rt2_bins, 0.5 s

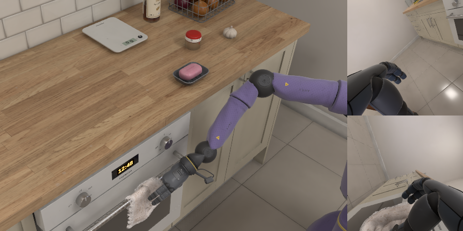R 714 -579 712, 42 -44 -79, 91 21 36, 60, tips 17 2 106, 26 77 107, 7 77 107. L 477 -21 971, 0 0 -100, -100 0 0, 83, tips 17 11 104, 26 -92 107, 7 -92 107. Camera 1388 41 1842, -57 -50 -65, -69 72 5

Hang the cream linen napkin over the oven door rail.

0 127 155 137 128 128 128 67 128 128 128 128 128 128 128 128 128 128 128 128 128 128 128 0 128 128 128 128 128 128 128 128 128
